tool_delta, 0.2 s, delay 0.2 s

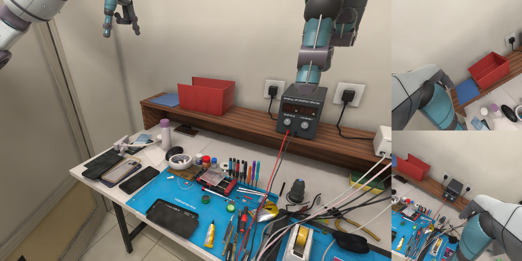R 150 54 262, -3 100 0, 58 1 82, 83, tips 21 -14 152, 22 125 154, 8 54 93. L -266 28 845, 0 100 0, -54 0 -84, 83, tips 22 14 152, 22 -126 154, 8 -54 93. Camera 560, -1 47 88, 100 2 0

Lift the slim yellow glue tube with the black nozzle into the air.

R486498526504505510501t500500500i500504498m500500500 L500500500500500500501t500500500i500496498m500500500
